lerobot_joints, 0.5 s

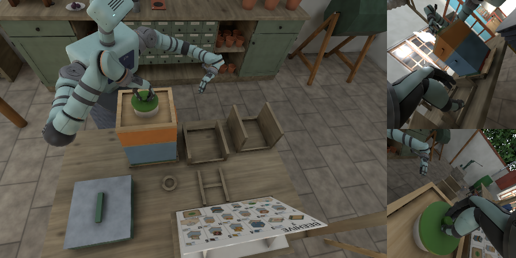R joints 87 66 -22 119 135 -118 71, 440 -145 418, 0 0 -100, 73 69 0, 17, tips 13 23 104, 20 53 105, 5 53 105. L joints 29 59 -4 97 146 -87 -40, 487 262 175, 8 -47 -88, -14 87 -48, 37, tips 12 -14 104, 20 -64 105, 5 -64 105. Torso joints 164. Base. Camera 861 -499 985, -26 51 -82, 82 56 8
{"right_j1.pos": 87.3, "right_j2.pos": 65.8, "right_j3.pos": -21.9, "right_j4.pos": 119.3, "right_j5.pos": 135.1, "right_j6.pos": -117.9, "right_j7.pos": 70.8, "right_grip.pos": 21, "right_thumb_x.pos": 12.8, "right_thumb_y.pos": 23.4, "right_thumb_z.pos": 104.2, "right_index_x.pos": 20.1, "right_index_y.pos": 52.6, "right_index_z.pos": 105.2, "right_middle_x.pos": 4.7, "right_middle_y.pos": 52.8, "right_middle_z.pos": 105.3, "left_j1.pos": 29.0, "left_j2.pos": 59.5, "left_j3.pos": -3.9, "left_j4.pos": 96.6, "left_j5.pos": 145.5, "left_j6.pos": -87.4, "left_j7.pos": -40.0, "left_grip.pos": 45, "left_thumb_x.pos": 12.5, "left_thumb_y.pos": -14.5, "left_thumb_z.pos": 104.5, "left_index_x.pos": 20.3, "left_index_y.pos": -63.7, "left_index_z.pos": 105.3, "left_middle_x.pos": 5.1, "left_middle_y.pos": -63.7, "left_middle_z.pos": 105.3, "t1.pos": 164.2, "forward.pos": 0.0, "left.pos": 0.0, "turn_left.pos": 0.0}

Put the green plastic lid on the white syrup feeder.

{"right_j1.pos": 84.9, "right_j2.pos": 65.7, "right_j3.pos": -21.3, "right_j4.pos": 121.6, "right_j5.pos": 132.8, "right_j6.pos": -116.7, "right_j7.pos": 70.5, "right_grip.pos": 2, "right_thumb_x.pos": 14.1, "right_thumb_y.pos": 37.2, "right_thumb_z.pos": 100.3, "right_index_x.pos": 19.0, "right_index_y.pos": 45.9, "right_index_z.pos": 103.1, "right_middle_x.pos": 4.6, "right_middle_y.pos": 47.6, "right_middle_z.pos": 103.4, "left_j1.pos": 29.0, "left_j2.pos": 59.5, "left_j3.pos": -3.9, "left_j4.pos": 96.6, "left_j5.pos": 145.5, "left_j6.pos": -87.4, "left_j7.pos": -40.0, "left_grip.pos": 46, "left_thumb_x.pos": 12.6, "left_thumb_y.pos": -14.5, "left_thumb_z.pos": 104.5, "left_index_x.pos": 20.2, "left_index_y.pos": -63.1, "left_index_z.pos": 105.2, "left_middle_x.pos": 5.1, "left_middle_y.pos": -63.7, "left_middle_z.pos": 105.2, "t1.pos": 164.2, "forward.pos": -0.1, "left.pos": 0.0, "turn_left.pos": 0.0}
